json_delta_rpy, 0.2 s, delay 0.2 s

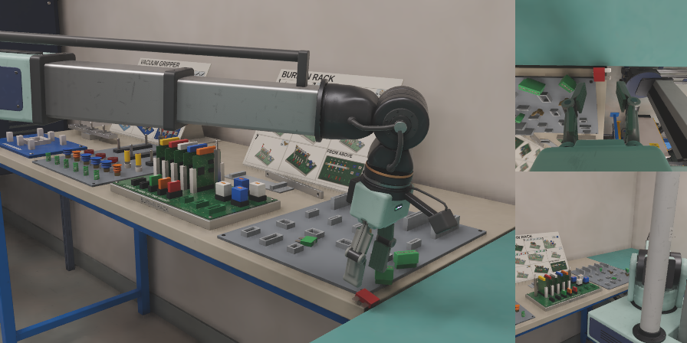R 496 -625 49, 2 19 -98, -100 -4 -3, 51. Base. Camera -149 -1077 390, 67 70 -25, 73 -69 0

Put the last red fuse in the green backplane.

{"arm": {"position": {"x": -0.4, "y": -0.3, "z": -4.6}, "rotation": {"roll": 0.2, "pitch": 0.2, "yaw": 0.0}}}
